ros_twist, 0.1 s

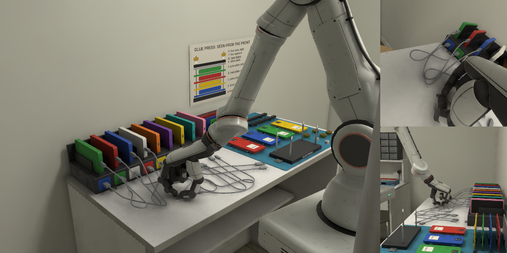R 507 198 3, -3 13 -99, 83 56 5, 0, tips 26 52 155, 26 81 157, 9 64 89, -14 62 79, -32 60 72. Base. Camera -317 684 572, 79 -51 -34, -55 -84 -2

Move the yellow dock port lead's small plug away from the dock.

twist: {linear: {x: 0.000, y: 0.000, z: 0.000}, angular: {x: 0.00, y: 0.00, z: 0.00}}
gripper: {position: 0.004}
thumb: {thumb_x: 0.001, thumb_y: -0.014, thumb_z: 0.001}
index: {index_x: 0.000, index_y: 0.000, index_z: 0.000}
middle: {middle_x: 0.000, middle_y: 0.000, middle_z: 0.000}
ring: {ring_x: 0.000, ring_y: 0.000, ring_z: 0.000}
little: {little_x: 0.000, little_y: 0.000, little_z: 0.000}
cmd_vel: {linear: {x: 0.000, y: 0.000}, angular: {z: 0.00}}
